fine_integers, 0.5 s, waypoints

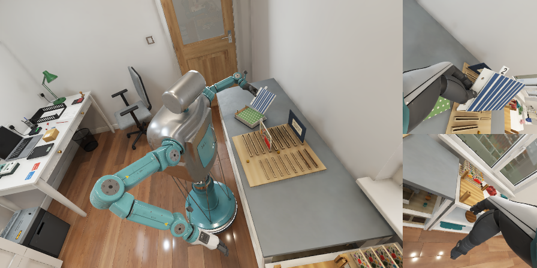R 323 -467 163, 0 0 -100, 100 0 0, 96, tips 15 -12 123, 21 106 124, 4 106 125. L 308 542 236, 46 -88 -5, -66 -38 65, 0, tips 15 -41 124, 21 -52 125, 4 -52 125. Base. Camera 549 -661 1076, -40 61 -68, 91 37 -20
32253,-46674,16282,-22206,-22220,-39,9600,1502,-1200,12308,2122,10562,12426,404,10632,12533,30761,54220,23565,16928,-3220,10195,0,1490,-4057,12357,2058,-5176,12513,352,-5183,12480,0,0,0

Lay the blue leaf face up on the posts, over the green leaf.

32255,-46671,16291,-22207,-22221,-22,9600,1500,-1198,12309,2123,10560,12426,403,10630,12534,21308,59426,17607,15858,1778,6621,0,2055,-7824,10186,1888,-2609,10999,509,-3847,11760,7,-8,-5
